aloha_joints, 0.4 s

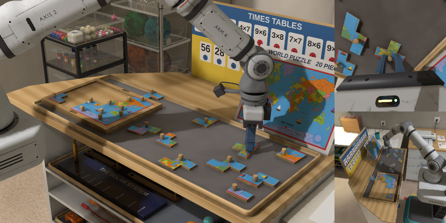R joints 37 58 75 0 47 14, 582 -395 28, -1 0 -100, 78 63 0, 22. Torso joints 506. Base. Camera -355 -1034 667, 63 64 -44, 71 -71 0
[0.648, 1.013, 1.307, -0.004, 0.828, 0.248, 0.20, 0.506, 0.000, 0.000, 0.000]

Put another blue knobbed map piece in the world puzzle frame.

[0.649, 1.013, 1.307, -0.004, 0.828, 0.247, 0.08, 0.506, 0.000, 0.000, 0.000]
